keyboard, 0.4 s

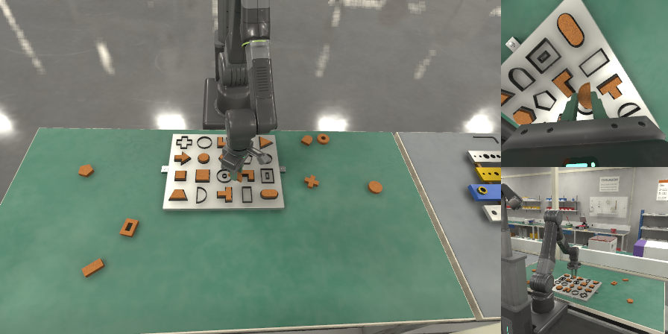R 11 784 548, 0 100 0, -49 0 -87, 23. Base. Camera 853, 6 80 59, 100 -7 0

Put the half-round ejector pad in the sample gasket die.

> a32 s17 e16 x23
